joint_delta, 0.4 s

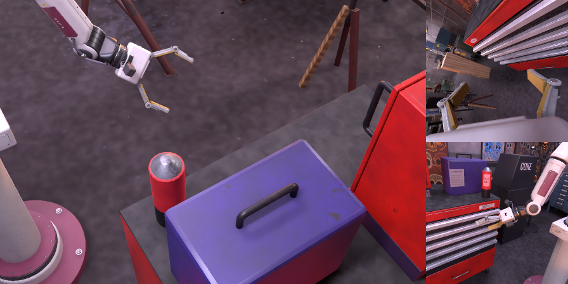R joints 13 35 124 33 -41 -148, 606 -243 912, 67 -53 -51, -72 -33 -61, 144. Camera 117 -1153 2061, 33 49 -81, 84 -53 2

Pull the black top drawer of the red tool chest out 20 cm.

R475648373641343571460
